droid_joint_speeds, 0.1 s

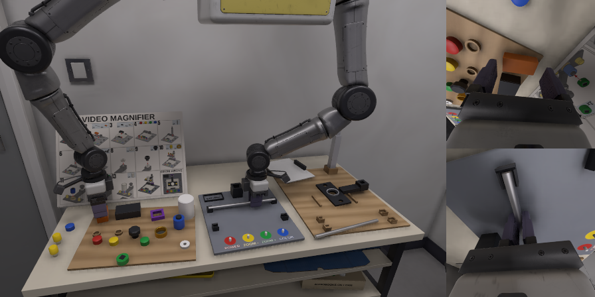R joints -15 12 -68 77 -11 -61 -14, 26 -26 28, 0 -1 -100, -100 3 0, 10. L joints -4 61 -74 79 28 -21 -27, 95 481 52, 0 0 -100, 99 13 0, 80. Torso joints 650. Base. Camera -713 288 584, 88 -24 -41, -25 -97 1

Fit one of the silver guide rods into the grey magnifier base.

[0.00, -0.01, 0.00, -0.01, 0.00, 0.00, 0.00, 0.78, 0.03, -0.19, -0.07, -0.39, 0.06, 0.28, -0.10, 0.15, 0.000, 0.000, 0.000, 0.00]
